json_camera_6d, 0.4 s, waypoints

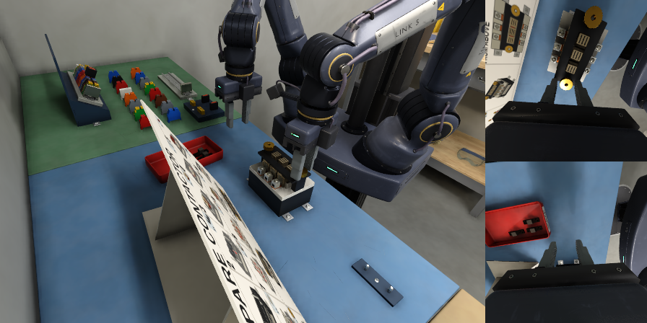R -13 -110 750, -4 79 61, 83 -31 46, 38. L 124 15 579, -5 79 61, 67 -43 60, 34. Camera 479, 5 -79 -61
{"right": {"position": [-0.013, -0.110, 0.750], "rotation": [-0.550, -0.528, 0.648, 0.834, -0.306, 0.459], "gripper": 0.038}, "left": {"position": [0.124, 0.015, 0.579], "rotation": [-0.737, -0.441, 0.513, 0.675, -0.427, 0.602], "gripper": 0.034}}

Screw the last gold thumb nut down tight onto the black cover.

{"right": {"position": [-0.014, -0.110, 0.750], "rotation": [-0.550, -0.527, 0.648, 0.834, -0.306, 0.459], "gripper": 0.038}, "left": {"position": [0.123, 0.015, 0.579], "rotation": [-0.936, -0.248, 0.249, 0.348, -0.563, 0.750], "gripper": 0.020}}
